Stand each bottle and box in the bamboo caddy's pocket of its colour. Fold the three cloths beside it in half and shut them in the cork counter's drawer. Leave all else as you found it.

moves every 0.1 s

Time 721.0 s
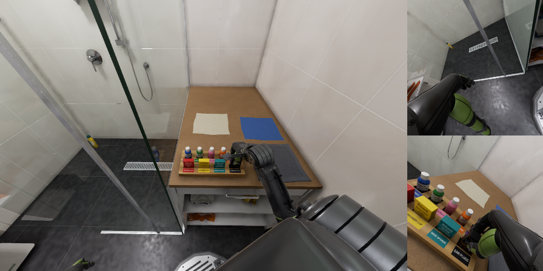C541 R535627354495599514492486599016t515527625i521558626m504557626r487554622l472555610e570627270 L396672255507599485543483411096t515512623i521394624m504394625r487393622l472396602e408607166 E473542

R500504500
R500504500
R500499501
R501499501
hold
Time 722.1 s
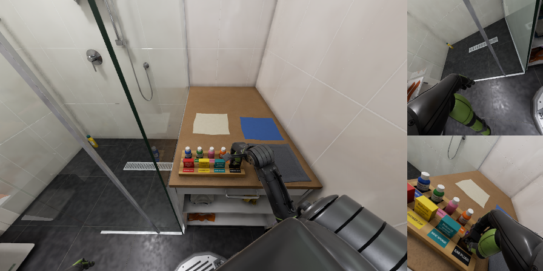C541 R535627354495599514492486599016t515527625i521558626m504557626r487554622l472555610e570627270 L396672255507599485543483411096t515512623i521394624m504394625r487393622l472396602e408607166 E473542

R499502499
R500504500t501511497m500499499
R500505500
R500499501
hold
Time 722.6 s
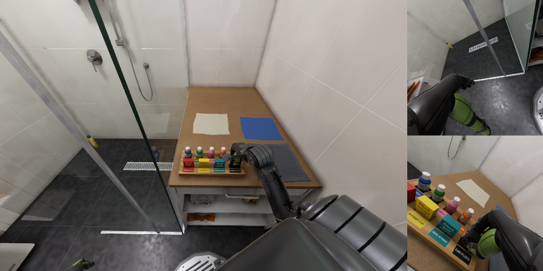C541 R534627354495599514492486599016t515527624i521558626m504557625r488554622l472555610e570627269 L396672255507599485543483411096t515512623i521394624m504394625r487393622l472396602e408607167 E473542

hold
R500500500
hold
hold
R499499501500500499500
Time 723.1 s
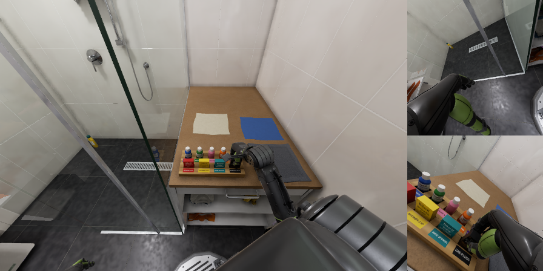C541 R534627353495599514492486599016t515527624i521558626m504557625r488554622l472555610e570627269 L396672255507599485543483411096t515512623i521394624m504394625r487393622l472396602e408607166 E473542

R499499501500498497500
R498499501500497496500
R498499500500497496500
R498500500500498496500
R499502500
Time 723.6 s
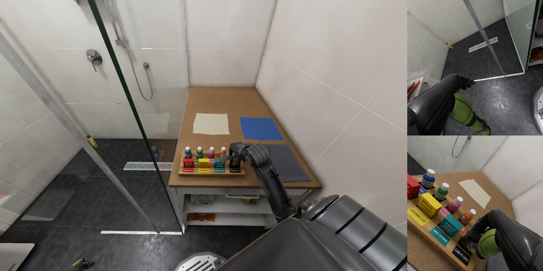C541 R533627354501599514486487598016t515527624i521558626m504557625r488554622l472555610e571627272 L396672255507599485543483411096t515512623i521394624m504394625r487393622l472396602e408607166 E473542

R500503500
R500504500
R500499501
R500499501
hold
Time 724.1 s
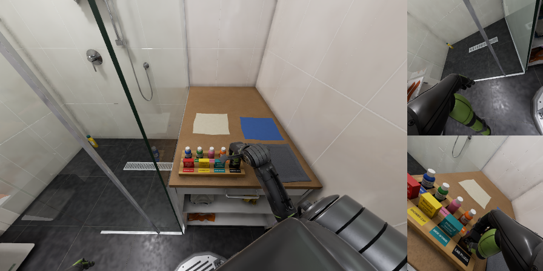C541 R533627354501599514486487598016t515527624i521558626m504557625r488554622l472555610e571627272 L396672255507599485543483411096t515512623i521394624m504394625r487393622l472396602e408607166 E473542

hold
hold
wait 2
R501501500
hold
R500501500
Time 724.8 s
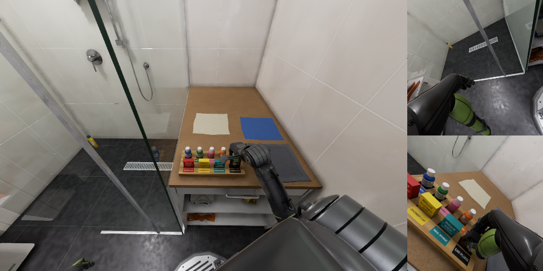C541 R534627354501599514487487598016t515527624i521558626m504557625r488554622l472555610e571627272 L396672255507599485543483411096t515512623i521394624m504394625r487393622l472396602e408607166 E473542

hold
R500500501
R501499501
hold
R501499501
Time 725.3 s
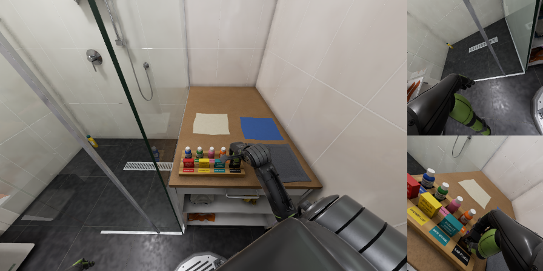C541 R534627354501599513487487598016t515527624i521558626m504557625r488554622l472555610e571627272 L396672255507599485543483411096t515512623i521394624m504394625r487393622l472396602e408607166 E473542

R500498499
hold
hold
R500501500
hold
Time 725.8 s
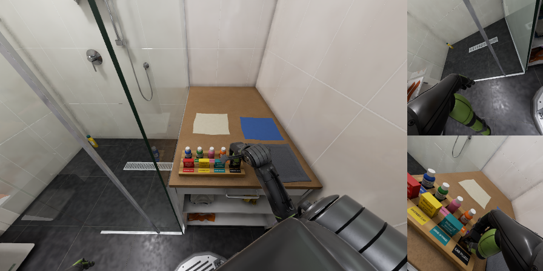C541 R534627353501599514487487598016t515527624i521558626m504557625r488554622l472555610e571627272 L396672255507599485543483411096t515512623i521394624m504394625r487393622l472396602e408607166 E473542

R500501500
R500502501
hold
R501502500
R500501500
